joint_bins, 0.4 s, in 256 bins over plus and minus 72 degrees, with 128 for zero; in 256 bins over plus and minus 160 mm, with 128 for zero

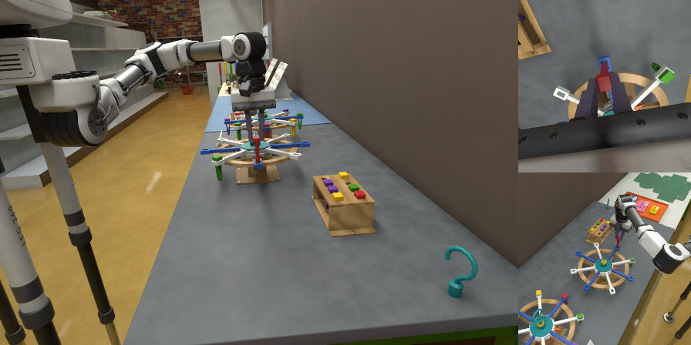R joints -67 107 79 117 70 91 47, 655 41 179, 1 0 -100, -99 15 -1, 19. Torso joints 606. Base. Camera 497 -791 402, 18 92 -36, 98 -21 -6

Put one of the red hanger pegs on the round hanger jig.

128 127 130 129 130 127 128 0 128 128 128 128
